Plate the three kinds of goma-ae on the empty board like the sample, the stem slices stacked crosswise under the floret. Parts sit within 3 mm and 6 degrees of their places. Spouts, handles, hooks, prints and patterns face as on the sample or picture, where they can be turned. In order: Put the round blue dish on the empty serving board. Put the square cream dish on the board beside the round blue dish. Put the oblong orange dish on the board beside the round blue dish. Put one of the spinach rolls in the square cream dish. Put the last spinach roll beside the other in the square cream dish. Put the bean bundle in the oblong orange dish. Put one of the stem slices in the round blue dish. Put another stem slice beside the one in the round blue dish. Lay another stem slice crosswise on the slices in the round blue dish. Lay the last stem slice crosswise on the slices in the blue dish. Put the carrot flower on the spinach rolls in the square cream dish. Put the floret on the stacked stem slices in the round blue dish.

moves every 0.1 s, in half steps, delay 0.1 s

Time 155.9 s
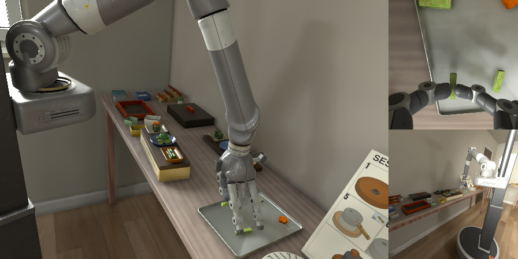C524 R539634428500600500535500406004t500485658i530617663m500512661r470616665e490480439

R500494500
hold
hold
R501490510499504499500
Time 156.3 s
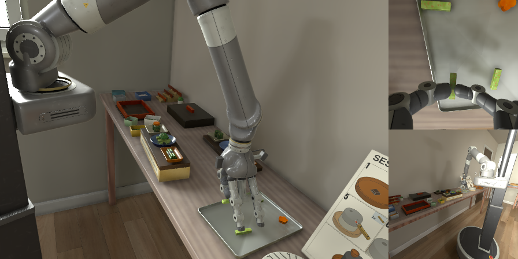C524 R539632428500600500535500406004t500485658i530616664m500512660r470616664e489479439

R502478523500510497500
R503472547500518497500
R504472565502528496500
R507472578502534496500
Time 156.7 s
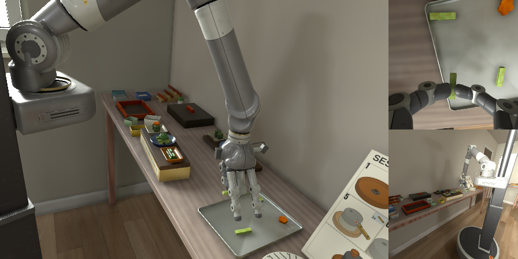C524 R540628435502600500525499403004t500485658i530616664m500512660r470616664e487476443

R507474581502536496500
R507480581500536494500
R506484579499536496500
R506486579499536496500
